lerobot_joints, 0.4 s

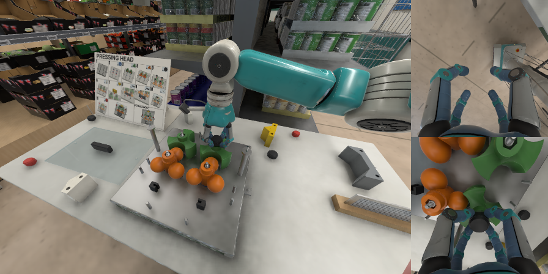R joints 32 29 -40 99 45 -101 122, 410 -193 938, -1 1 -100, 31 -95 -1, 28, tips 0 -21 123, 20 0 122, 0 21 122, -21 0 122. L joints 21 96 -49 132 -106 63 0, 271 421 1014, 1 0 -100, 67 -74 1, 54, tips 0 34 123, 33 0 123, 0 -34 123, -33 0 123. Torso joints 621. Base. Head -25 42. Camera 151 -36 1222, 67 -31 -67, -42 -91 0
{"right_j1.pos": 31.9, "right_j2.pos": 29.4, "right_j3.pos": -40.5, "right_j4.pos": 98.9, "right_j5.pos": 44.5, "right_j6.pos": -101.5, "right_j7.pos": 122.0, "right_grip.pos": 22, "right_thumb_x.pos": 0.0, "right_thumb_y.pos": -20.8, "right_thumb_z.pos": 122.5, "right_index_x.pos": 20.1, "right_index_y.pos": 0.0, "right_index_z.pos": 122.1, "right_middle_x.pos": 0.0, "right_middle_y.pos": 20.7, "right_middle_z.pos": 122.2, "right_ring_x.pos": -21.4, "right_ring_y.pos": 0.0, "right_ring_z.pos": 122.5, "left_j1.pos": 21.1, "left_j2.pos": 95.8, "left_j3.pos": -49.4, "left_j4.pos": 131.6, "left_j5.pos": -105.8, "left_j6.pos": 63.5, "left_j7.pos": 0.0, "left_grip.pos": 43, "left_thumb_x.pos": 0.0, "left_thumb_y.pos": 33.8, "left_thumb_z.pos": 122.9, "left_index_x.pos": 33.3, "left_index_y.pos": 0.0, "left_index_z.pos": 123.0, "left_middle_x.pos": 0.0, "left_middle_y.pos": -33.6, "left_middle_z.pos": 123.1, "left_ring_x.pos": -33.2, "left_ring_y.pos": 0.0, "left_ring_z.pos": 123.0, "t1.pos": 620.6, "forward.pos": 0.0, "left.pos": 0.0, "turn_left.pos": 0.0, "pan.pos": -25.0, "tilt.pos": 41.9}

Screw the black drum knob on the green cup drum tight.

{"right_j1.pos": 30.0, "right_j2.pos": 26.5, "right_j3.pos": -36.8, "right_j4.pos": 98.7, "right_j5.pos": 40.9, "right_j6.pos": -103.7, "right_j7.pos": 136.3, "right_grip.pos": 10, "right_thumb_x.pos": 0.0, "right_thumb_y.pos": -9.4, "right_thumb_z.pos": 117.5, "right_index_x.pos": 3.5, "right_index_y.pos": 0.0, "right_index_z.pos": 114.7, "right_middle_x.pos": 0.0, "right_middle_y.pos": 3.9, "right_middle_z.pos": 114.6, "right_ring_x.pos": -4.9, "right_ring_y.pos": 0.0, "right_ring_z.pos": 115.4, "left_j1.pos": 21.1, "left_j2.pos": 95.7, "left_j3.pos": -49.4, "left_j4.pos": 131.4, "left_j5.pos": -105.7, "left_j6.pos": 63.5, "left_j7.pos": -0.1, "left_grip.pos": 43, "left_thumb_x.pos": 0.0, "left_thumb_y.pos": 33.1, "left_thumb_z.pos": 123.0, "left_index_x.pos": 33.3, "left_index_y.pos": 0.0, "left_index_z.pos": 123.0, "left_middle_x.pos": 0.0, "left_middle_y.pos": -33.1, "left_middle_z.pos": 123.2, "left_ring_x.pos": -33.1, "left_ring_y.pos": 0.0, "left_ring_z.pos": 123.2, "t1.pos": 620.7, "forward.pos": 0.0, "left.pos": 0.0, "turn_left.pos": 0.0, "pan.pos": -24.9, "tilt.pos": 41.9}
